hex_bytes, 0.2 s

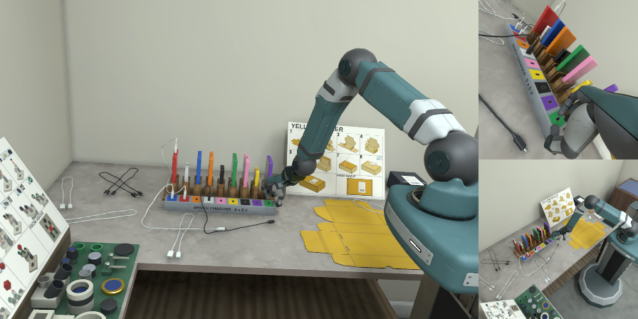R 179 655 1273, 1 100 9, -54 -7 84, 11, tips 18 28 106, 17 66 108, 7 44 75. Base. Camera 707, 4 37 93, 100 -10 0

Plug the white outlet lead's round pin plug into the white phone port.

7FE7EF8588127D07B8E13800800800800800800800800800800800800
